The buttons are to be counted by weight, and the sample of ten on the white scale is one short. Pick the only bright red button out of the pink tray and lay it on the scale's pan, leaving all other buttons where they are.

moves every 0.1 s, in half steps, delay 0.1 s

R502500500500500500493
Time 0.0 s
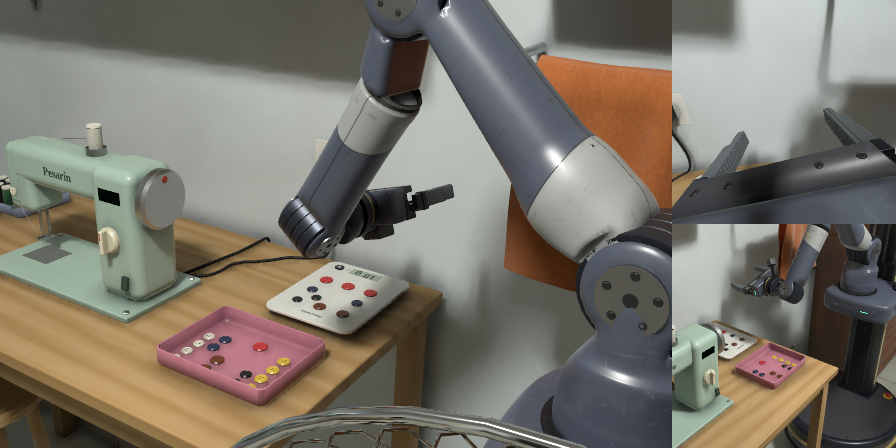C522 R534596519567507574572469437110e523517450

R490504496494496502500
R474512490488488504485
R460520487480482506500
R448526483474478506489
R442530481474476506500
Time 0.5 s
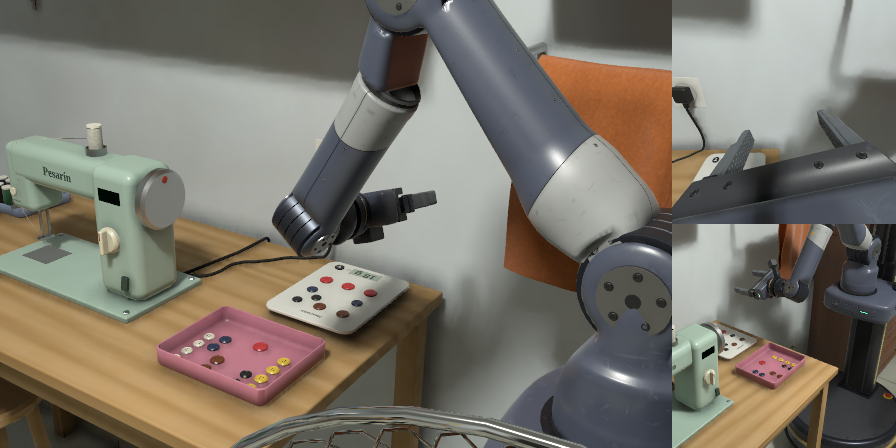C522 R527599517559517579578465448089e523515447

R440532479472476508488
R442532479472476508500
R442532479472476508488
R440534481472476508500
R442534481472476508489
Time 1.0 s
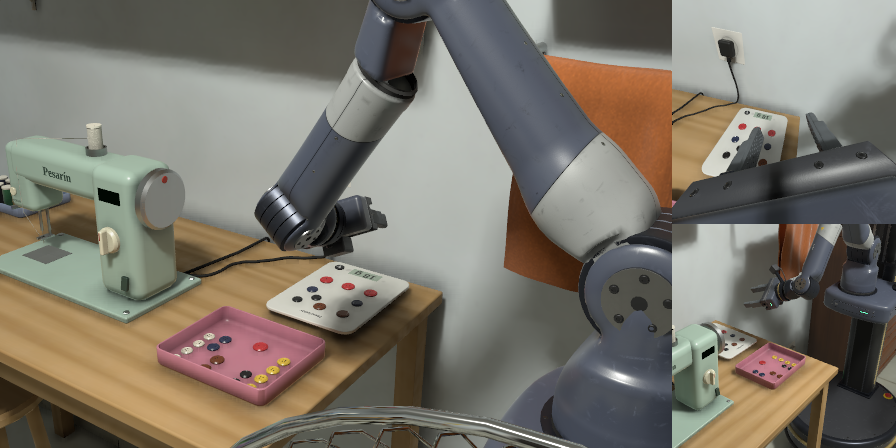C522 R511608511539541582589461477062e522511440

R444534479472474508500
R444536477472474508489
R446536477472476508500
R446536479472476508492
R450536479472476508500
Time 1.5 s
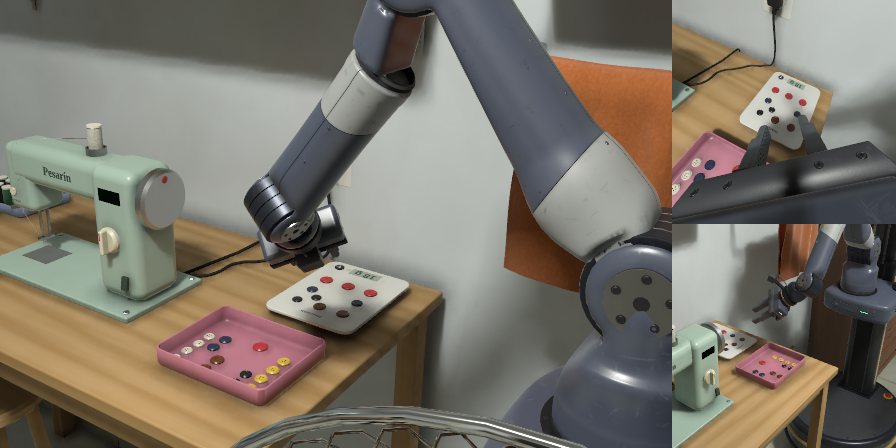C522 R495618506517564575594466508038e523509437

R452538479470476509500
R456536481472476508500
R458536479472474508500
R462536479472476508500
R464536481472476508500
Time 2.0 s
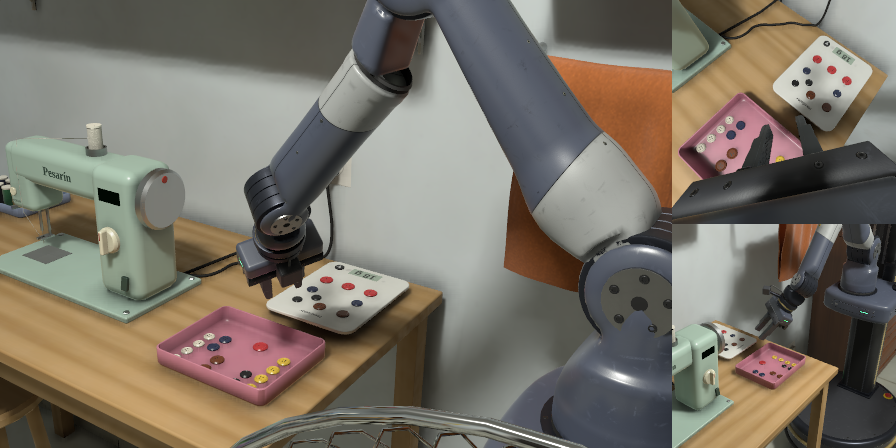C522 R482628500496582558590478537036e523510439

R468538483470476509500
R472538482472476508500
R478532486476478508500
R484526488480480506500
R490516492486486504500
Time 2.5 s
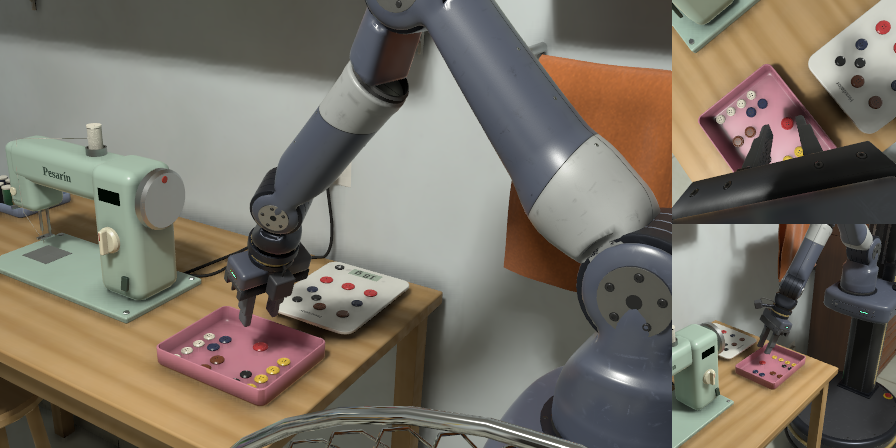C522 R474638496480592534581496558036e523514445

R496508494492494502500
hold
hold
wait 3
R504498500
hold
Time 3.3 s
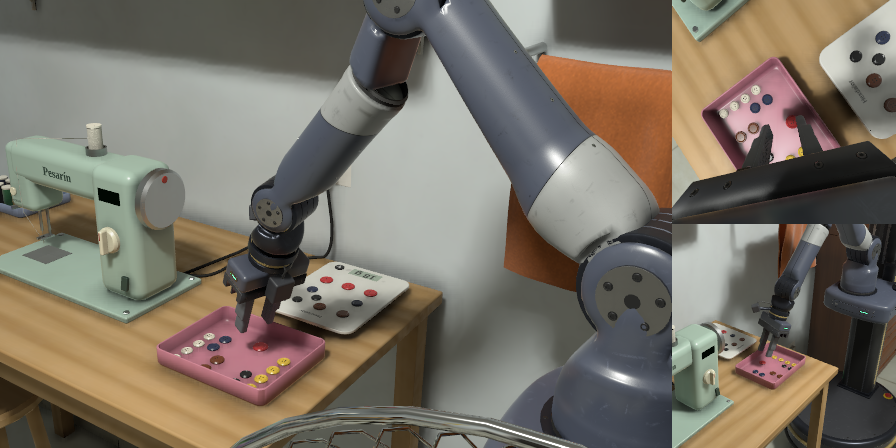C522 R473640495478593528579500562036e522516447

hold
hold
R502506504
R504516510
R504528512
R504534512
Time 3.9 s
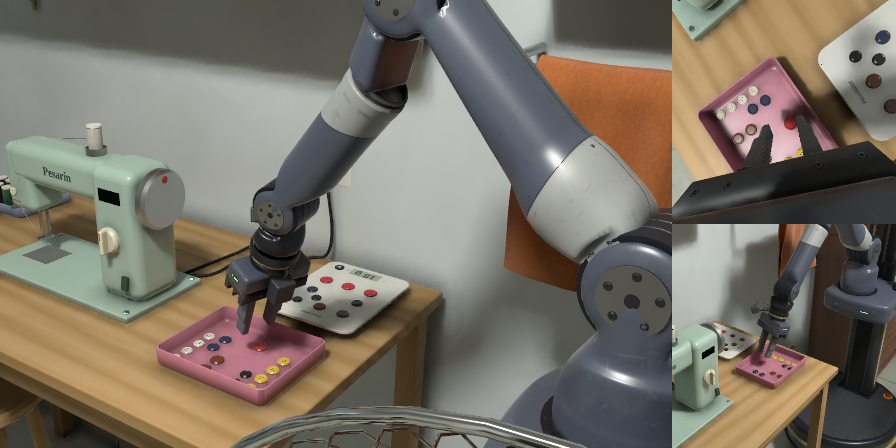C522 R473641496478593528579500562036e522517449

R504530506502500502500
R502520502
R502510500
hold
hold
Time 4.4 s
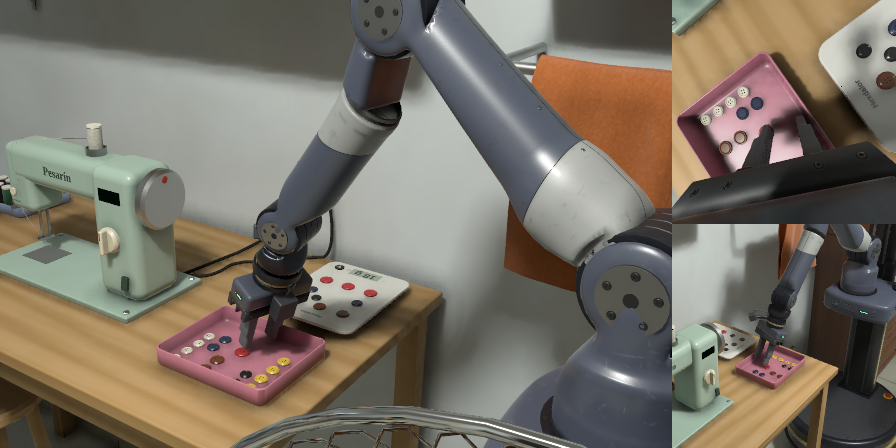C522 R473648498477593529579500562036e520522452

hold
R494496496
R488496492500500500497
R482496488
R478496484
R480498486
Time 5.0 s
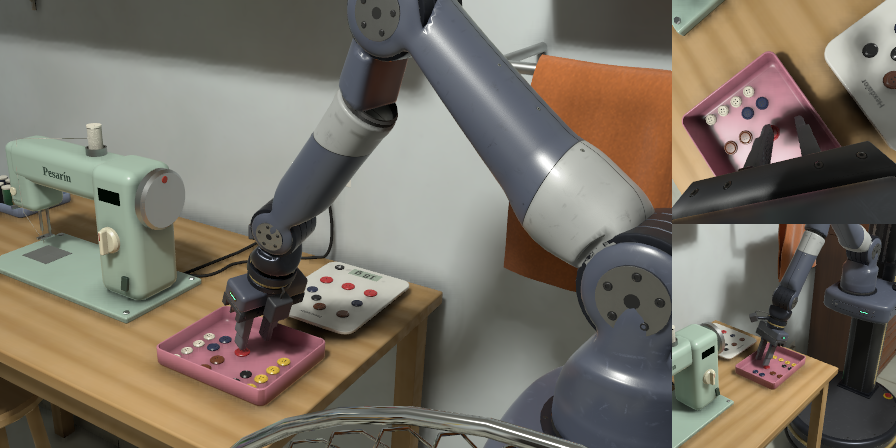C522 R471648497477593529579500562033e519522451

R484500490
R490502492
R496504496
R500506498
R502506500
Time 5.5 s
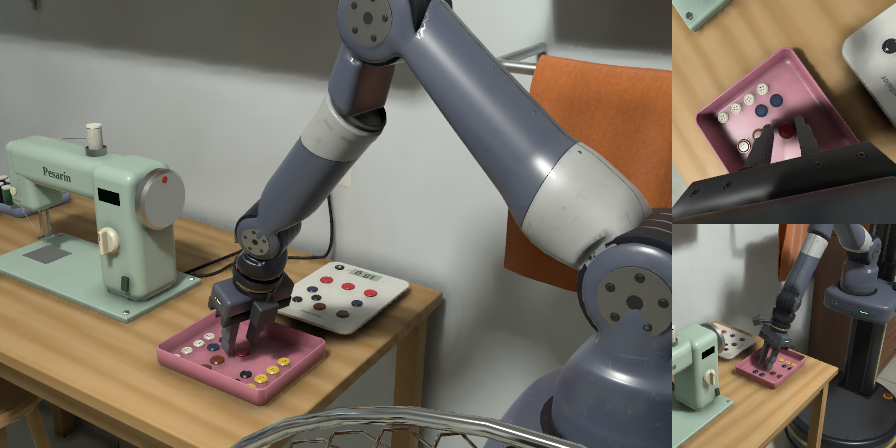C522 R467648494477593529579500562033e516523449

hold
R502502500
R502500500500500500497
hold
hold
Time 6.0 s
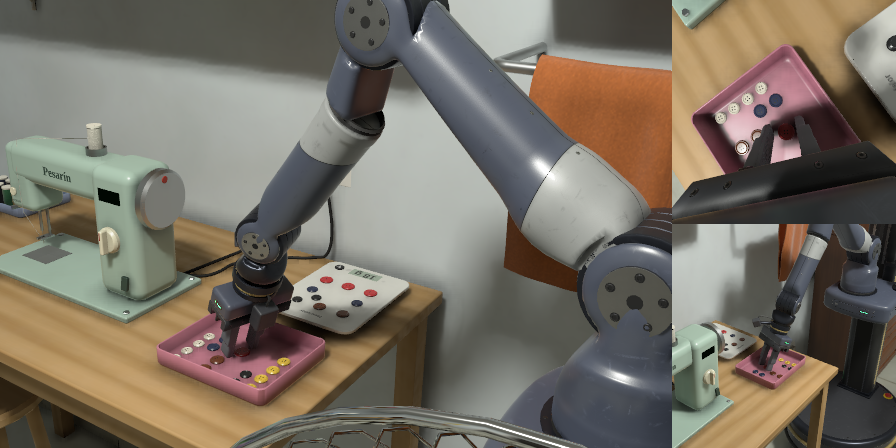C522 R467650494477593529579500562033e516524449

R502498500500500500497
hold
R502498498500500500497
hold
R502500500500500500497
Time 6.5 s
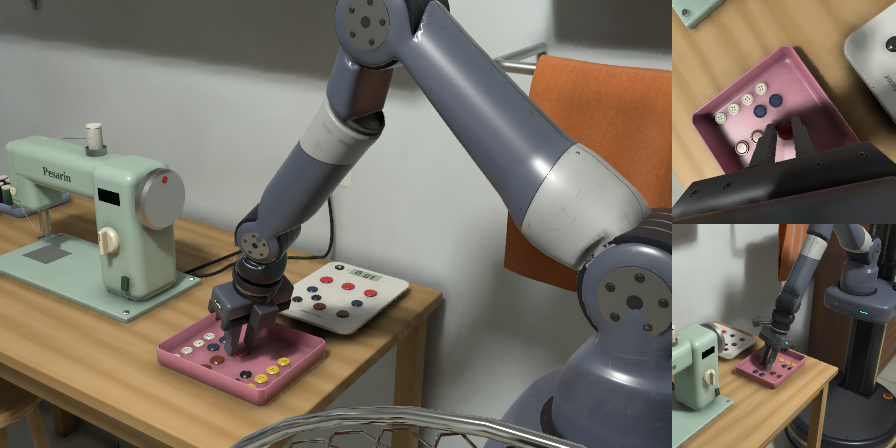C522 R467650494477593529579500562024e516524449

hold
hold
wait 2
R502484500
R504470502
R514458516500504500500
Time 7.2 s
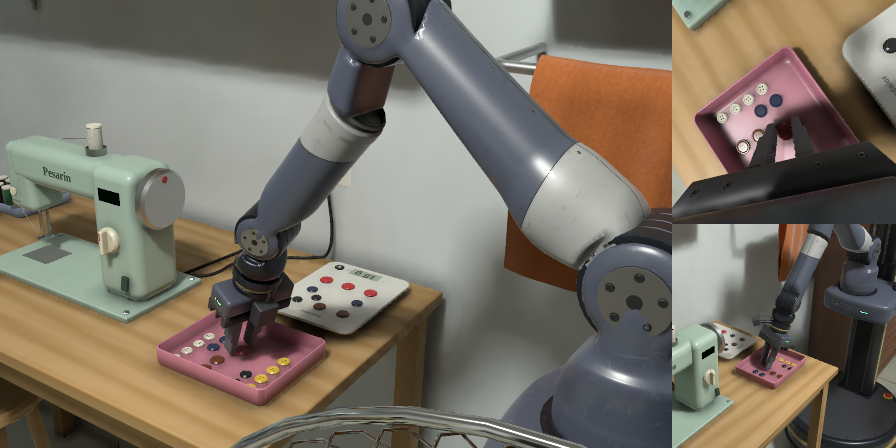C522 R467648494477593529579500562023e516523449

R529454532500508500500
R545460549500514502500
R559470565500518502500
R567478573500520500500
R567486573500520500500
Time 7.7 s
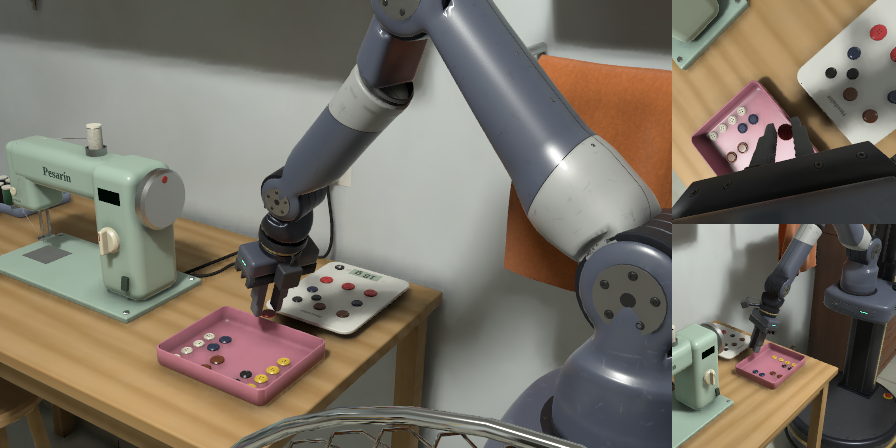C522 R478638507480593531585501552023e525517451

R567494575502520500500
R567500575502520500500
R567506573500520500500
R565512571500520500500
R553520557502516500500
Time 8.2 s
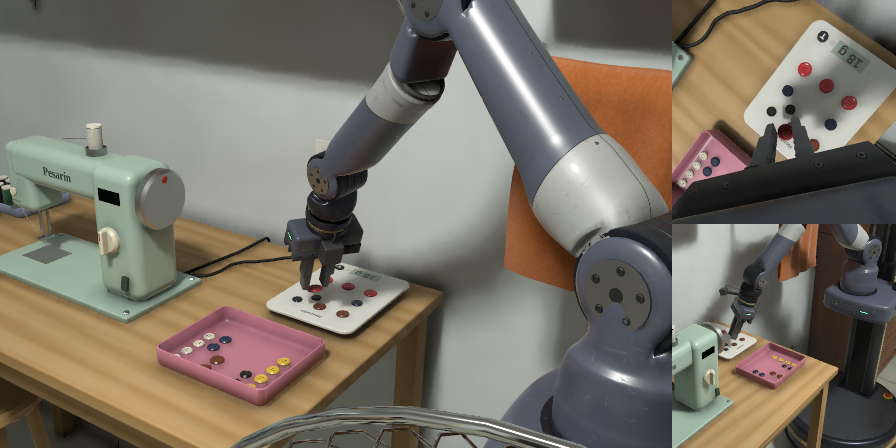C522 R496638527486593534594501535023e534518461

R541522541502512500500
R526522526502508500500
R512518512500504500500
R504510504
hold
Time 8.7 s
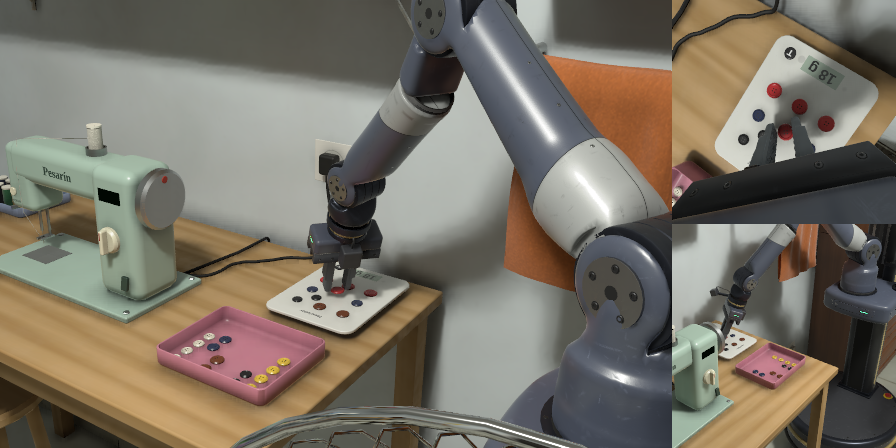C522 R504644535489593536596501528023e537524468

R502500498
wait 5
R500498498
hold
hold
hold
R502504500
R504510498502502498500
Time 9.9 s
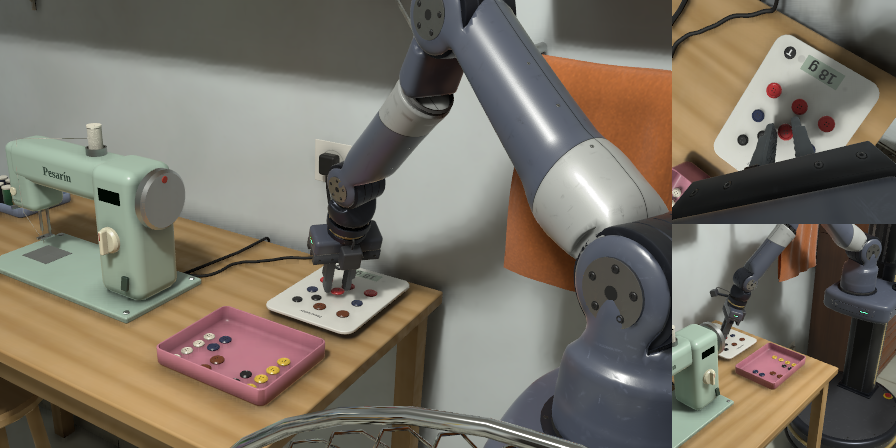C522 R504644535489593536596501528023e537524468

R504510498
R502506498500500500500
hold
R502500500500500500508
hold
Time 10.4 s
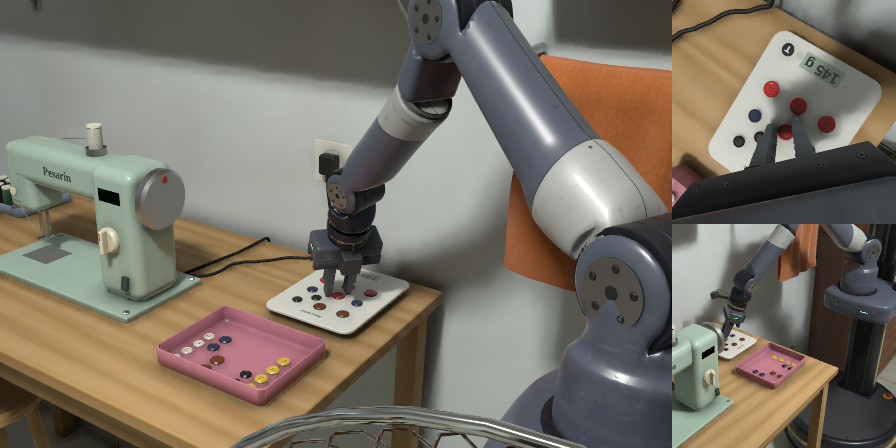C522 R504646535490593536596500527024e536525469

hold
hold
hold
R500488498
R500476498500500500517
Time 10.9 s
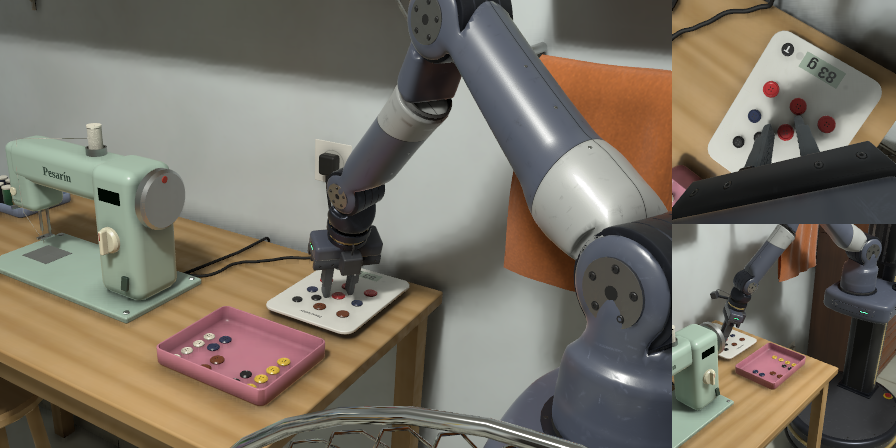C522 R504646535490593536596500527031e536526469

R502460496
R504446492500500500540
R504430486500500500538
R506426480500500500540
R508432478500500500540
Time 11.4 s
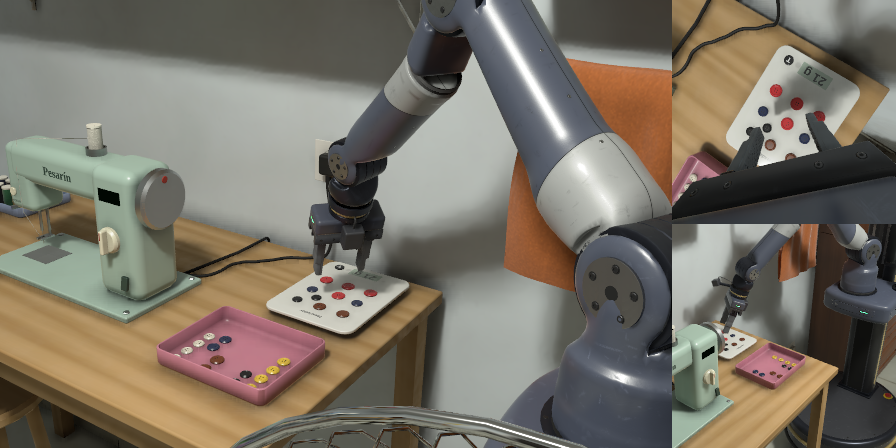C522 R505632533490593536596500527067e539517464

R508444476500500500539
R506458480
R504468486
R504484492
R502494496
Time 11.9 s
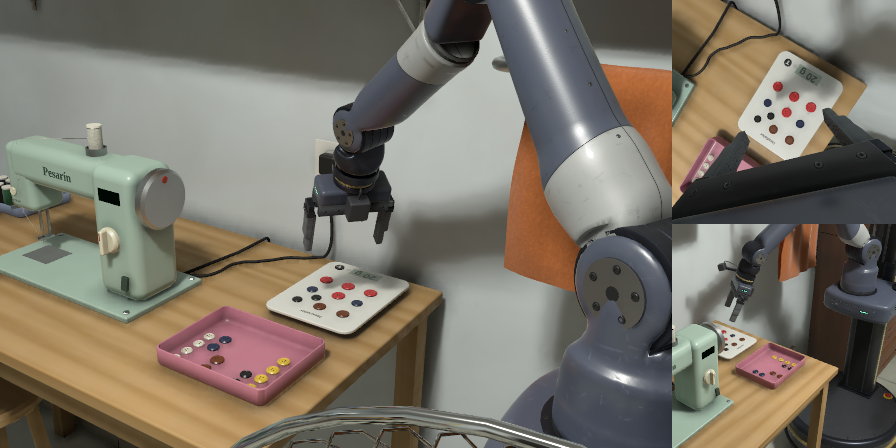C522 R506620528490593537596500527110e543508455

hold
hold
hold
hold
hold
